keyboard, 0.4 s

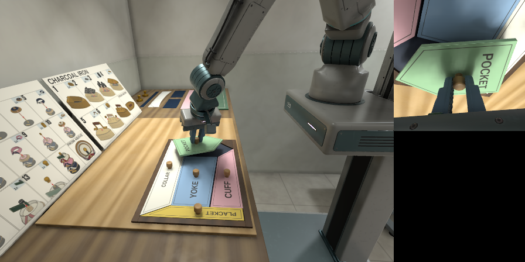R -11 301 589, -15 90 40, -95 -2 -32, 16. Base. Camera 369, -1 42 91, 100 3 0

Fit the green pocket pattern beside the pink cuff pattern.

> d25 f17 w24 e17 x16
